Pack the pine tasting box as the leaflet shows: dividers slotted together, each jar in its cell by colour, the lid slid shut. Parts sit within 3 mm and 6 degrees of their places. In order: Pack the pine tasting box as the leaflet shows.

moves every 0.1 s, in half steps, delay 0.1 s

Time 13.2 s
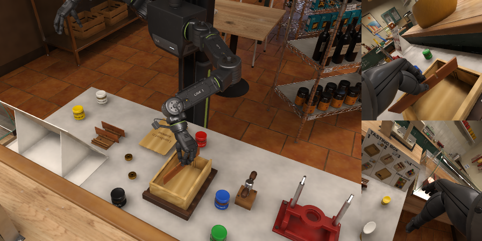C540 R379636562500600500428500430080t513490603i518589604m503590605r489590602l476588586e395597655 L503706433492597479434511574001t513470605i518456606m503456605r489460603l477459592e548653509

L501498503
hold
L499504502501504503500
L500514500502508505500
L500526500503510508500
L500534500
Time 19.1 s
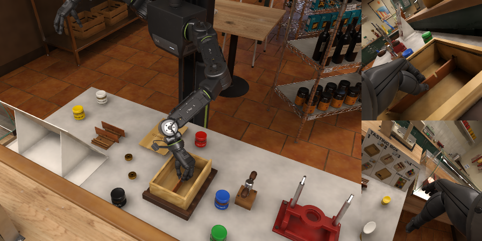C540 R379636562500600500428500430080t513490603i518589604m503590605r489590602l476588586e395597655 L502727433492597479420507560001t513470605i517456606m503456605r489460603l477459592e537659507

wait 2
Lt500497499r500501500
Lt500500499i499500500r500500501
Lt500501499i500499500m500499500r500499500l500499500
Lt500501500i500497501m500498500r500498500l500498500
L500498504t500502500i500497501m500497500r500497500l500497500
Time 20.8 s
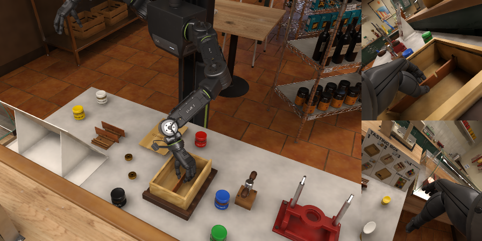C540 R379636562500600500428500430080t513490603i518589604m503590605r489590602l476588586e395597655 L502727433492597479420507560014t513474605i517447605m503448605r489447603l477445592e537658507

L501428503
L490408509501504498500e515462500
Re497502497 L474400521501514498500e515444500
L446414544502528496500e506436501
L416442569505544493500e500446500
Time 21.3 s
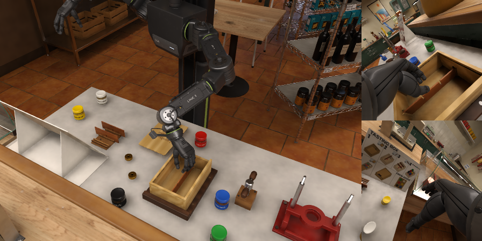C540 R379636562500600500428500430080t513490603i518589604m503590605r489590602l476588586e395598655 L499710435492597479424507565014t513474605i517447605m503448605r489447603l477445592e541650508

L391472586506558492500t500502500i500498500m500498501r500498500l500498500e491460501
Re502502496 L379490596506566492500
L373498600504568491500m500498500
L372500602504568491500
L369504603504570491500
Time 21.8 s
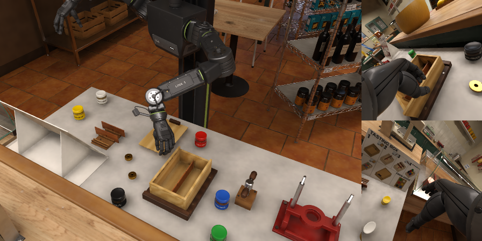C540 R379636562500600500428500430080t513490603i518589604m503590605r489590602l476588586e395598655 L478707451491598485454509588018t512476605i517445605m503446605r489445603l477444592e539644508

L369504603502570490500
L368504605502570490500
L368504605500570489500e430494496
L368504605499570491500e425494498
L368506605498570490500e419490502
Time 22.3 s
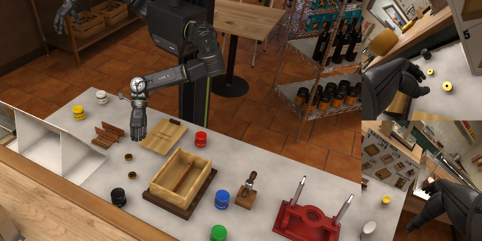C540 R379636562500600500428500430080t513490603i518589604m503590605r489590602l476588586e395597655 L452708471493599490501510600018t512476605i517445605m503445605r489445603l477444592e529643506

L372508602497568492500e415496505
L377510600497566492500e414500509
L391518588496560494500e422506510
L410528573497548497500
L439536550498534499500
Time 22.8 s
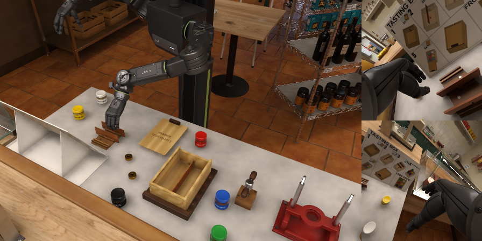C540 R379636562500600500428500430080t513490603i518589604m503590605r489590602l476588586e395597655 L427710490495599491545510589018t512476605i517445605m503445605r489445603l477444592e513642507

L466538529
L486532513
L498520506
hold
hold
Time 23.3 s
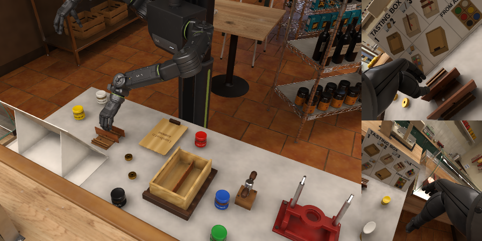C540 R379636562500600500428500430080t513490603i518589604m503590605r489590602l476588586e395597655 L421716495494599491555511583018t512476605i517445605m503445605r489445603l477444592e506646508

L501500503
hold
hold
hold
L502500501
L503500499
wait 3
L502514501
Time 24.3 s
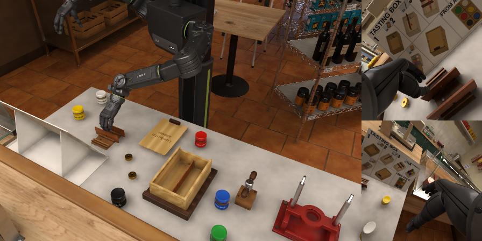C540 R379636562500600500428500430080t513490603i518589604m503590605r489590602l476588586e395597655 L421717494494599491555511583018t512476605i517445605m503445605r489445603l477444592e506646508

L502530501
L502544501
L500548500e483524504
L502544501
L502538501
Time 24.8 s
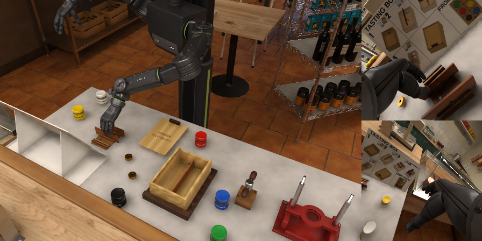C540 R379636562500600500428500430080t513490603i518589604m503590605r489590602l476588586e395597655 L421723494494599491555511583018t512476605i517445605m503445605r489445603l477444592e505649508

L501524503
hold
hold
Lt500496500i500503500m500502500r500504500l500503500
Lt500494500i500506500m500505500r500506500l500505500
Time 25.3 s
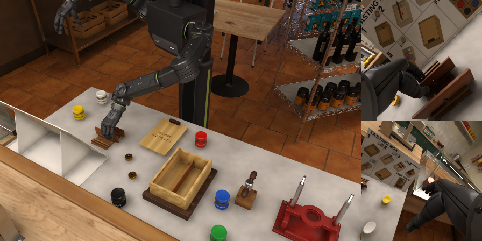C540 R379636562500600500428500430080t513490603i518589604m503590605r489590602l476588586e395597655 L421728494494599491555511583018t512476605i517445605m503445605r489445603l477444592e504652509

Lt500494500r500506500l500505500
Lt500494500i500506500m500505500r500506499l500505500
Lt500495500i500506500m500505500r500506499l500505500
Lt500495500i500506500m500505500r500506500l500505500
Lt500499500i500503500m500505500l500505500
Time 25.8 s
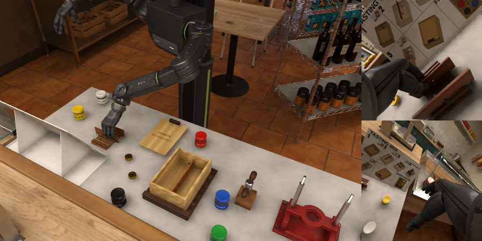C540 R379636562500600500428500430080t513490603i518589604m503590605r489590602l476588586e395597655 L421728494494599491555511583003t513468605i517453606m503452605r489454602l476451592e504652509

Lt500496499i500504499m500500499r500504500l500505500
Lt501492497i500505498m500500499r501502499l501505500
hold
hold
Lt500492498i500502499
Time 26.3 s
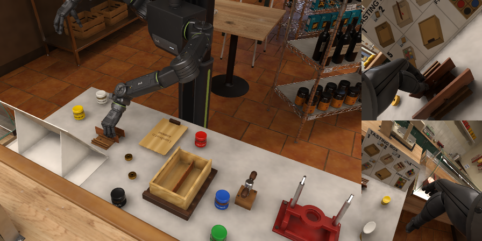C540 R379636562500600500428500430080t513490603i518589604m503590605r489590602l476588586e395597655 L421728494494599491555511583001t513469605i518456606m503455605r490457602l477458592e504652509

hold
L502490501
L502476501
L507456494500502500500
L519438486
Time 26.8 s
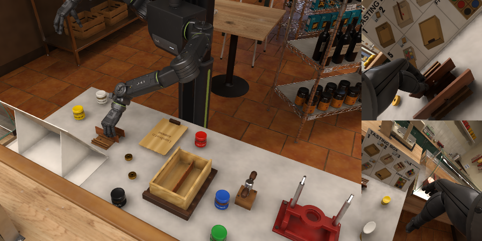C540 R379636562500600500428500430080t513490603i518589604m503590605r489590602l476588586e395597655 L421726494494599491555511583001t513469606i518457606m503455605r490457602l477459592e505650508

L541432465500506500500i500501499r499500500e555462489
L570436438500508500500e586458487
L594448416500510500500e605468488
L611456404500512500500e618474494
L616462397500512500500
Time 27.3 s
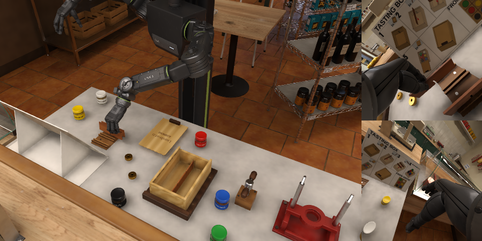C540 R379636562500600500428500430080t513490603i518589604m503590605r489590602l476588586e395597655 L430715486494599491558511581001t513469605i518457606m503455605r489457602l477459592e517644506

L616464397500512500500
L616464397500512500500
L616466397500512500500
L616466397500512500500
L616464397498512499500
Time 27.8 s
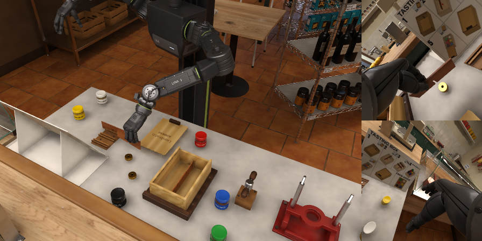C540 R379636562500600500428500430080t513490603i518589604m503590605r489590602l476588586e395598655 L453708465493599492565510575001t513469605i518457606m503455605r489457602l477459592e540642508

L616464397498512499500
L616464397498512499500
L616466397498512499500
L616468397498512499500
L613474398498512499500
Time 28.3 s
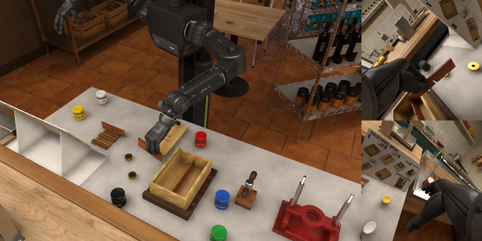C540 R379636562500600500428500430080t513490603i518589604m503590605r489590602l476588586e395598655 L479701441493599493571510569001t513469605i518457606m503455605r489457602l477459592e552645511

L611482404498512499500
L594500416498510499500
L572522439497508501500
L544538462
L522542483
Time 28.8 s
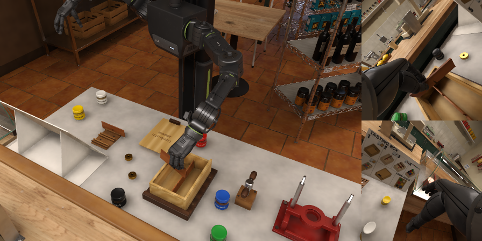C540 R379636562500600500428500430080t513490603i518589604m503590605r489590602l476588586e395598655 L498699425492599494576510564001t513469605i518456606m503455605r489457602l477459592e548649509

L510532496
L502518501
L501506503
hold
Lr501501499
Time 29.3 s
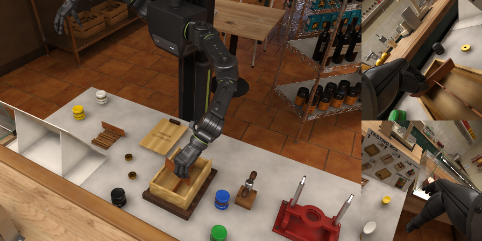C540 R379636562500600500428500430080t513490603i518589604m503590605r489590602l476588586e395598655 L501706422492599493576511564001t513469605i518456606m503455605r489457602l477459592e544653508

hold
hold
hold
L499496506r500499500
L498494506
hold
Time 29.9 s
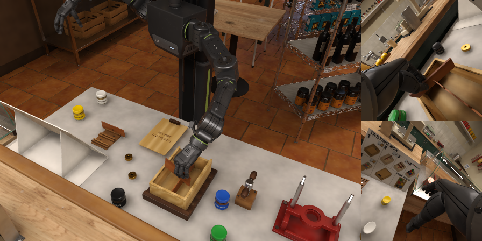C540 R379636562500600500428500430080t513490603i518589604m503590605r489590602l476588586e395598655 L501706422492599493576511564001t513469605i518456606m503455605r490457602l477459592e545653508

hold
hold
hold
L499510502511498489500
L496522498521496481500
L496532500521490481500
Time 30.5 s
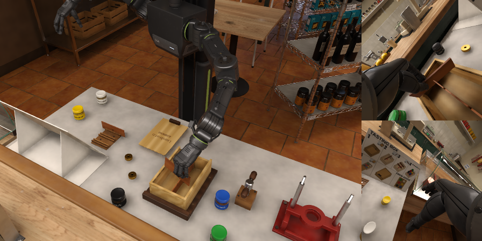C540 R379635562500600500428500430080t513490603i518589604m503590605r489590602l476588586e395598655 L501706422494600495576507564001t513469605i518456606m503455605r490456602l477459592e540653507

L497534503513484486500
L501530507505470493500e510492502
L506526511501460498500
L508520512500458500500
L504518510499464502500
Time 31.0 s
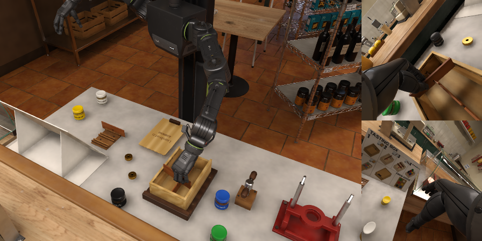C540 R379636562500600500428500430080t513490603i518589604m503590605r489590602l476588586e395597655 L501712422502600503567496574001t513469605i518456606m503455605r490456602l477459592e537653507

L501514507500476500500
hold
L500504504
hold
hold
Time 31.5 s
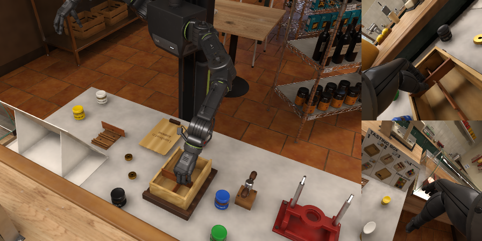C540 R379636562500600500428500430080t513490603i518589604m503590605r489590602l476588586e395597655 L501716423501600504553496585001t513469605i518456606m503455605r490456602l477459592e540651507

hold
L501500503497500501500
L501504503t501492497l501501499
L501506503497502501500
L500510504
L500512504l501499500
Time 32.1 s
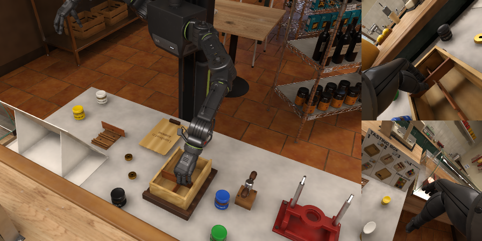C540 R379636562500600500428500430080t513490603i518589604m503590605r489590602l476588586e395597655 L501717423501600503553497585001t513468605i518455606m503455605r490456602l478459591e541652508

L500516504498500499500
L500516504
L500516504
L499514502l499499500
L499510502
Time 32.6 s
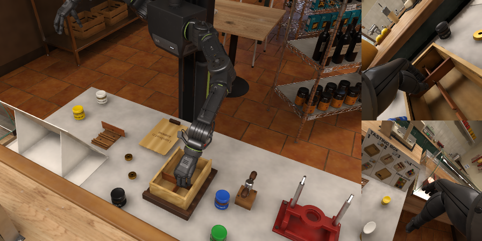C540 R379636562500600500428500430080t513490603i518589604m503590605r489590602l476588586e395597655 L501720423501600502554498584001t513468605i518455606m503455605r490456602l478458591e540654507

L499506502
L497502501
L499502502
hold
L502500505
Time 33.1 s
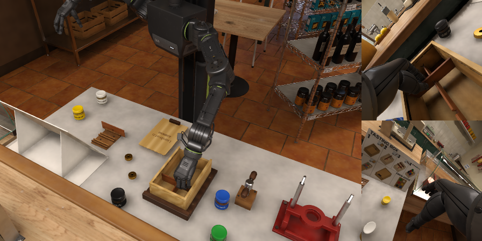C540 R379636562500600500428500430080t513490603i518589604m503590605r489590602l476588586e395597655 L501722422501600502554498584001t513468605i518455606m503455605r490456602l477457591e539655507

L501500507
L502500510
hold
L500498504
L499498502
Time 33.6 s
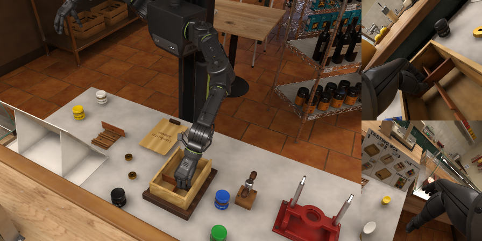C540 R379636562500600500428500430080t513490603i518589604m503590605r489590602l476588586e395597655 L502723423501600502554498584001t513468605i518455606m503455605r490456602l477457591e540655507

L499500502
L499502502
hold
hold
hold
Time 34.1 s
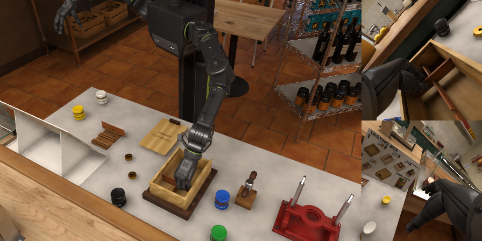C540 R379636562500600500428500430080t513490603i518589604m503590605r489590602l476588586e395597655 L501723423501600502554498584001t513468605i518455606m503455605r490456602l477457592e539656507

L500508504
L500516504500498500500
L500522504
L498520504
hold
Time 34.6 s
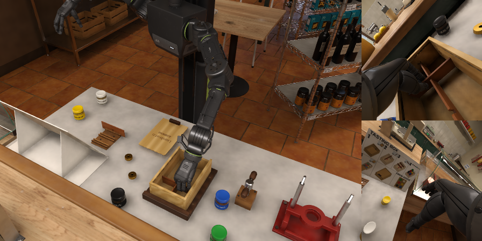C540 R379636562500600500428500430080t513490603i518589604m503590605r489590602l476588586e395597655 L501727423501600502553498585001t513468605i518455606m503455605r490456602l477457592e538658507

hold
L500500504
hold
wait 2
Lt500495499
Lt500498500i500501500
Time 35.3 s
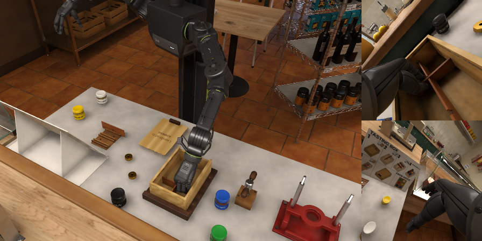C540 R379636562500600500428500430080t513490603i518589604m503590605r489590602l476588586e395597655 L501727423501600502553498585001t513468605i518455606m503454605r490456602l477457592e537658507

Lt500501500i500499500m500499500r500499500l500499500
Li500498500m500498500r500498500l500498500
Lt500502499i500498500m500497500r500497500l500497500
Lt500502499i500497500m500497500r500497500l500497500
Lt500505500i500494500m500494500r500494500l500493500
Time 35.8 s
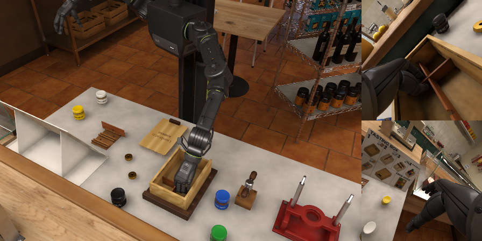C540 R379636562500600500428500430080t513490603i518589604m503590605r489590602l476588586e395597655 L501728423501600502553498585005t513470605i518453606m503452605r490453602l478454591e537658507

Li500493499r500494500
Lt500502500i500495499m500498500l500494500
Li500498500m500500501l499496500
L501494503
L501484503i500501500
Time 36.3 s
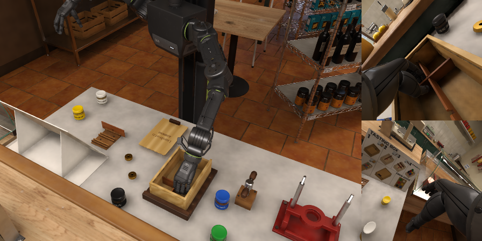C540 R379636562500600500428500430080t513490603i518589604m503590605r489590602l476588586e395597655 L501728423501600502553498585014t513474604i518446606m503448605r490447602l477446591e537658507

L501466503
L500442504
L498420506e523452503
L487404516499500502500e530444506
L472404534e540444508
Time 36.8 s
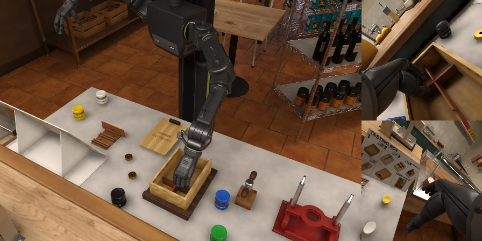C540 R379636562500600500428500430080t513490603i518589604m503590605r489590602l476588586e395597655 L501717423501600502553498585014t513474604i518447606m503448606r490447602l477445591e541651508

L447426564499500502500e552456516
L424454592497502501500t500502500i500498500m500497500r500498500l500498500e550474515
L405478612497502503500
L395490618494502504500m500498500
L392496621
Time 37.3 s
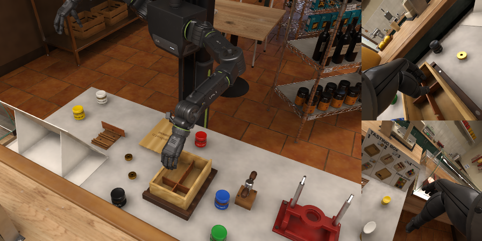C540 R379636562500600500428500430080t513490603i518589604m503590605r489590602l476588586e395597655 L488707437500600500553500585017t513475604i518446606m503445605r490445602l477444591e550645510

L391500623496502505500
L393502624497502503500e475492492
L393502624497502503500e463490489
L394502622497502503500e445484485
L394502622496502505500
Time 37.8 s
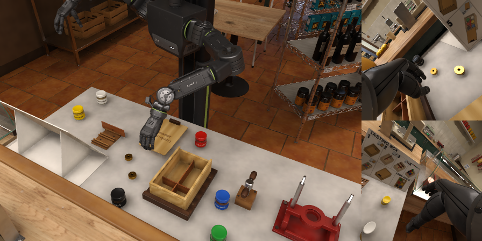C540 R379636562500600500428500430080t513490603i518589604m503590605r489590602l476588586e395597655 L464708463498600496554505584018t513476604i518445606m503445606r490445602l477444591e547643509

L394502620
L394502620497502503500
L394504620497502503500e399494487
L394504620497502503500e390492492
L398508617496502505500
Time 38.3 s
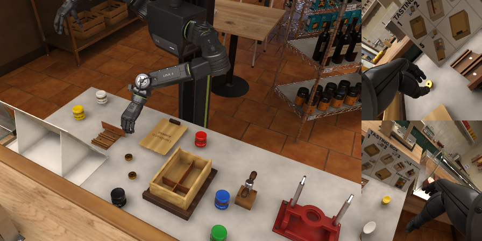C540 R379636562500600500428500430080t513490603i518589604m503590605r489590602l476588586e395597655 L445708484496600493555508583018t513476604i518445606m503445606r490445602l477444591e534642507

L405512610
L424522592497500503500
L442530569
L467536542e445518507
L485536520
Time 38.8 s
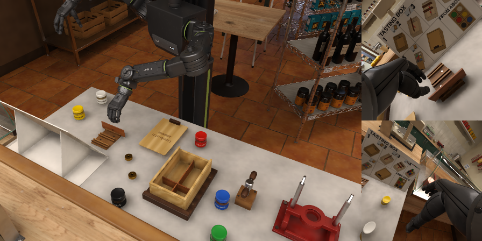C540 R379636562500600500428500430080t513490603i518589604m503590605r489590602l476588586e395597655 L427713504494599491554511583018t513476604i518445606m503445606r490445602l477444591e511644507

L497524507
hold
hold
hold
hold
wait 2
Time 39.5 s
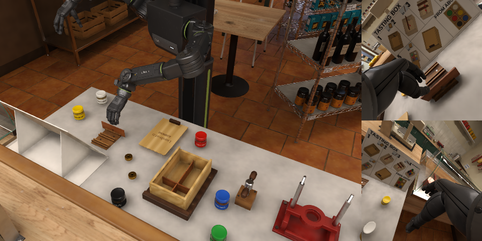C540 R379636562500600500428500430080t513490603i518589604m503590605r489590602l476588586e395597655 L426716505494599491555511583018t513476604i518445606m503445606r490445602l477444591e509646507

L503500499
hold
L503500499
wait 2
L500514500
L500530500
L500544500
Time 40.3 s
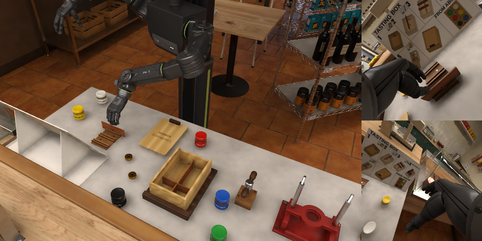C540 R379636562500600500428500430080t513490603i518589604m503590605r489590602l476588586e395597655 L427717504494599491555511583018t513476604i518445606m503445606r490445602l477444591e510646507

L502550501499502502500
L502546501
L502538501
L501524503500500500500
hold
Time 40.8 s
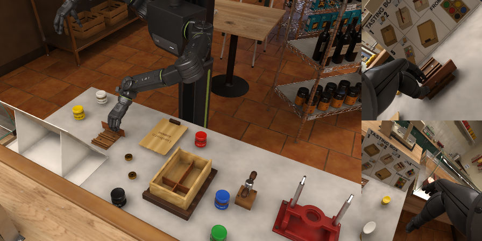C540 R379636562500600500428500430080t513490603i518589604m503590605r489590602l476588586e395597655 L426727504493599491555511583018t513476604i518445606m503445606r490445602l477444591e508652508

hold
Lt500497500i500504500m500503500r500502500l500503500
Lt500495500i500506500m500506500r500504500l500505500
Lt500495500i500506500r500504500l500505500
Lt500496500i500506500m500506500r500504500l500505500
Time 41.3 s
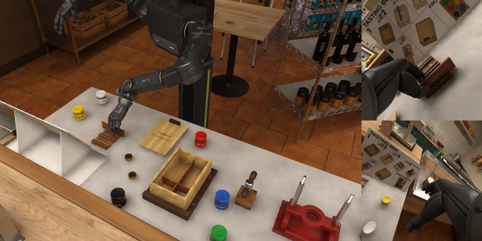C540 R379636562500600500428500430080t513490603i518589604m503590605r489590602l476588586e395597655 L426728504494599491555511583012t513473604i518449606m503448606r490447602l477446592e508653508

Lt500496500i500506500m500506500r500505500l500505500
Lt500496500i500506499m500506499l500505500
Lt500495500m500505499r500505500l500505500
Lt500496498m500501499r500508500l500507500
Lt501495498i499503499r500508500
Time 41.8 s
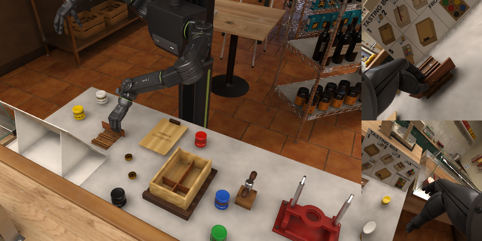C540 R379636562500600500428500430080t513490603i518589604m503590605r489590602l476588586e395597655 L426728504494599491555511583001t513469605i518455606m503456605r489453602l476454592e508653508

hold
Lr500501499
Lr501502499
hold
L502490501e496488500
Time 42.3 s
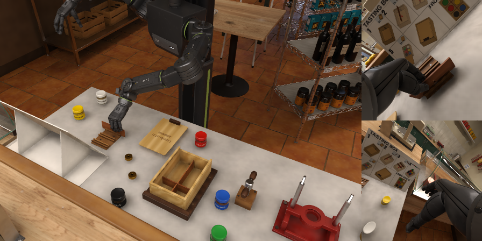C540 R379636562500600500428500430080t513490603i518589604m503590605r489590602l476588586e395597655 L426728504494599491555511583001t513470605i518456606m503456605r489458603l476459592e508653508

L502476501
L507456494
L515438480500502500500
L534432451500504500500
L555438417500508500500e580464491
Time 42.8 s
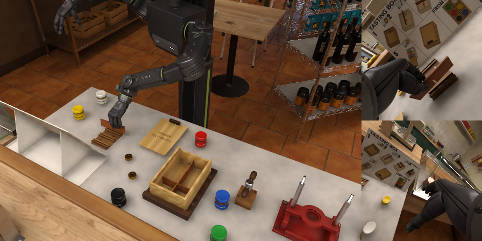C540 R379636562500600500428500430080t513490603i518589604m503590605r489590602l476588586e395597655 L428721502494599491555511582001t513469605i518455606m503456605r490459603l476460592e510649507

L571448389500510500500t499495498e601468493
L581456376500512500500e601478497
L585460371500512500500e603486503
L592464372500512500500e593490507
L598464377497512501500
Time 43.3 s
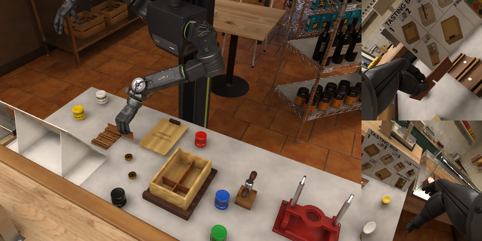C540 R379636562500600500428500430080t513490603i518589604m503590605r489590602l476588586e395597655 L442711480493599492562510578001t513469604i518455606m503456605r490459603l476460592e529643506

L607464382497512501500e590508514
L613464392497512501500
L621464399498512499500
L629464412498512499500
L636464421498512499500
